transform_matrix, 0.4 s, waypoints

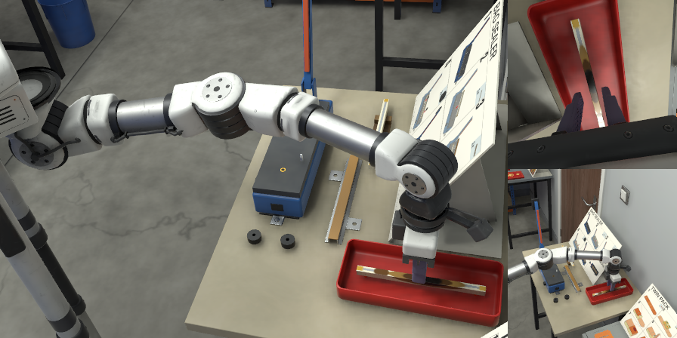R 676 -544 59, 0 0 -100, -73 -68 0, 30. Base. Camera 224 -1037 941, 27 67 -69, 86 -48 -14
matrix: 0.684 -0.729 0.000 0.676 -0.729 -0.684 -0.001 -0.544 0.000 0.001 -1.000 0.059; gripper: 0.030
base: 0.000 0.000 0.000

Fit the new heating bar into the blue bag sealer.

matrix: 0.533 -0.846 0.003 0.678 -0.846 -0.533 0.005 -0.499 -0.003 -0.006 -1.000 0.109; gripper: 0.033
